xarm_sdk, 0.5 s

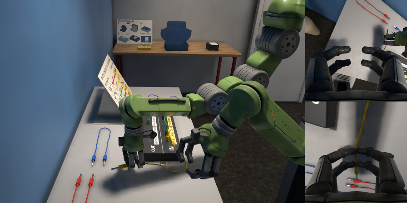R 615 -49 44, 0 0 -100, -31 95 0, 0, tips 18 -7 131, 18 7 131, -18 8 131, -18 -9 131. L 459 167 210, 49 -5 -87, 34 -91 25, 23, tips 18 20 130, 18 -20 130, -18 -20 131, -18 20 131. Base. Camera 605 718 678, -7 -90 -43, -100 6 3
right.set_servo_cartesian([615.2, -48.9, 43.5, -179.9, 0.0, -161.9])
right.set_gripper_position(0)
right.move_thumb(18.0, -7.0, 131.5)
right.move_index(18.4, 7.2, 131.2)
right.move_middle(-18.4, 8.2, 130.5)
right.move_ring(-18.4, -8.6, 130.6)
left.set_servo_cartesian([459.4, 166.9, 209.9, 164.1, -25.2, 27.7])
left.set_gripper_position(158)
left.move_thumb(18.2, 19.7, 130.5)
left.move_index(18.4, -19.8, 130.3)
left.move_middle(-18.4, -20.2, 130.7)
left.move_ring(-18.4, 20.3, 130.7)
base.move(0.0, 0.0, 0.0)

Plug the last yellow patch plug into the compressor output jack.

right.set_servo_cartesian([612.2, -54.8, 86.8, -183.2, 4.6, -173.1])
right.set_gripper_position(3)
right.move_thumb(18.0, -0.9, 127.4)
right.move_index(18.4, -1.9, 126.1)
right.move_middle(-18.4, 1.2, 126.5)
right.move_ring(-18.4, -0.6, 126.0)
left.set_servo_cartesian([459.1, 166.9, 210.0, 164.1, -25.2, 27.7])
left.move_index(18.4, -20.1, 130.4)
left.move_middle(-18.4, -20.4, 130.7)
left.move_ring(-18.4, 20.4, 130.8)
